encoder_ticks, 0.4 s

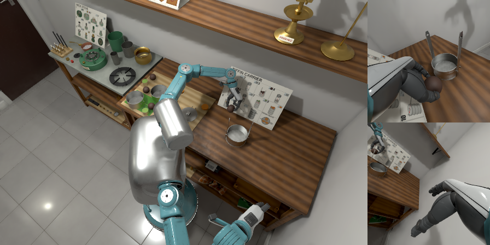R joints 116 88 -50 113 113 -87 7, 381 -360 417, 23 13 -97, 84 48 26, 96, tips 15 -12 123, 21 106 124, 4 106 125. L joints 106 68 -102 78 132 -69 -34, 505 354 141, -31 -26 -91, -72 69 5, 27, tips 15 -16 124, 15 -72 126, 6 -44 73. Torso joints 253. Base. Camera 155 -505 1296, 2 56 -83, 99 -10 -5
3368,3044,1476,3337,3329,1054,2124,96,15,-12,123,21,106,124,4,106,125,3257,2817,891,2939,3554,1264,1657,27,15,-16,124,15,-72,126,6,-44,73,253,0,0,2048

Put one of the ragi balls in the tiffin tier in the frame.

3368,3045,1475,3337,3330,1054,2123,96,15,-12,123,21,106,124,4,106,125,3217,2635,928,2753,3588,1132,1497,12,15,-20,124,14,-67,126,6,-44,73,253,0,0,2048
